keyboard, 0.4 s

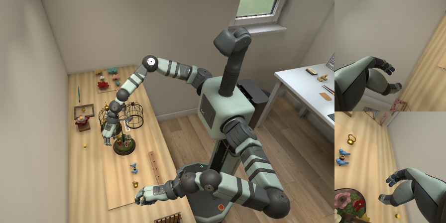R -270 974 720, 0 100 1, -43 1 -90, 32, tips 12 17 105, 20 62 105, 5 61 105, -8 34 55. L -53 811 325, -39 91 -15, 92 39 1, 32, tips 12 -17 104, 20 -62 105, 6 -62 105, -8 -33 55. Base. Camera 1113, 3 71 70, 100 -4 0

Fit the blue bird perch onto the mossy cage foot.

R> d64 f26 s52 e23
